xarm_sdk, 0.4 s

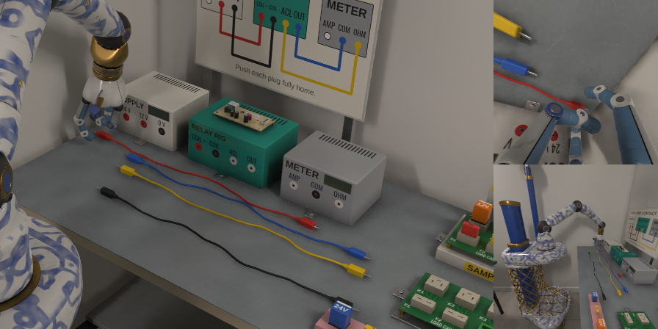R 586 264 32, 1 16 -99, 1 99 16, 50, tips 0 26 108, 20 12 147, -43 25 147. Base. Camera -469 -754 863, 72 45 -53, 55 -83 6
arm.set_servo_cartesian([586.0, 263.8, 32.2, 170.5, 0.2, 179.2])
arm.set_gripper_position(302)
arm.move_thumb(0.0, 26.3, 108.1)
arm.move_index(20.2, 11.5, 147.0)
arm.move_middle(-43.4, 25.1, 146.8)
base.move(0.0, 0.0, 0.0)

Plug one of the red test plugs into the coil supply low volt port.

arm.set_servo_cartesian([587.4, 262.6, 17.2, 170.5, 0.2, 178.7])
arm.move_index(20.1, 11.9, 146.9)
arm.move_middle(-43.2, 25.0, 146.8)
base.move(0.0, 0.1, 0.0)
